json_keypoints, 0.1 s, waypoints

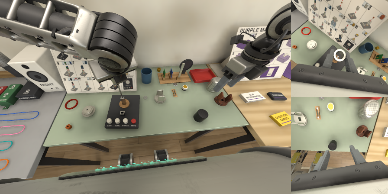R 329 -340 191, 0 0 -100, 26 -97 0, 62. L 390 76 233, 56 25 -79, 40 -91 0, 32. Base. Head -6 55. Camera 112 -8 476, 57 -6 -82, -10 -99 0
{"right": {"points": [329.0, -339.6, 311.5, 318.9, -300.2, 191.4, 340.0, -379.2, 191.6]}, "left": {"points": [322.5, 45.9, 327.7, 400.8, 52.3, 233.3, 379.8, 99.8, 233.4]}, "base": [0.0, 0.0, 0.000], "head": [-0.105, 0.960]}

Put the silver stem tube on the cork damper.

{"right": {"points": [328.4, -339.8, 311.6, 318.9, -300.1, 191.6, 340.0, -379.2, 191.7]}, "left": {"points": [321.9, 45.2, 325.5, 398.2, 55.6, 231.1, 381.4, 94.1, 231.1]}, "head": [-0.096, 0.955]}
